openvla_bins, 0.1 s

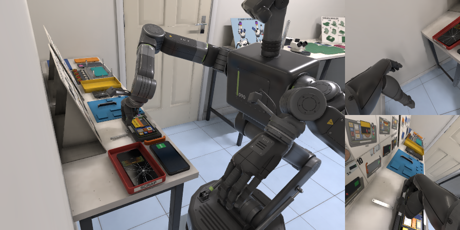R -185 32 955, -18 88 43, -40 -47 79, 6, tips 18 32 106, 18 62 108, 6 43 74, -10 40 66, -22 40 59. L 156 163 553, -5 87 49, 85 -21 47, 96, tips 15 12 123, 21 -106 124, 4 -106 125, -13 -107 122, -28 -104 102. Base. Camera 1341, 6 -87 -49

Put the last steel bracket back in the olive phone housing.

124 136 122 128 128 128 16 128 128 128 128 128 128 128 128 128 128 128 128 128 128 128 128 128 128 128 128 128 255 128 128 128 128 128 128 128 128 128 128 128 128 128 128 128 128 128 128
